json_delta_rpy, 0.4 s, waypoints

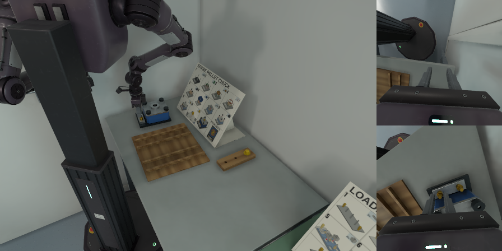R 334 -9 823, 0 0 -100, 95 31 0, 22. L 228 202 940, 0 0 -100, 70 71 0, 37. Base. Camera -671 -554 1590, 76 21 -61, 24 -97 -2

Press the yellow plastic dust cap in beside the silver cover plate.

{"right": {"position": {"x": -7.1, "y": -14.3, "z": 45.4}, "rotation": {"roll": 0.1, "pitch": 0.0, "yaw": -3.9}, "grip": 0.34}, "left": {"position": {"x": 0.3, "y": -0.2, "z": -0.1}}, "base": {"forward": 0.1, "left": 0.0, "turn_left": 0.0}}
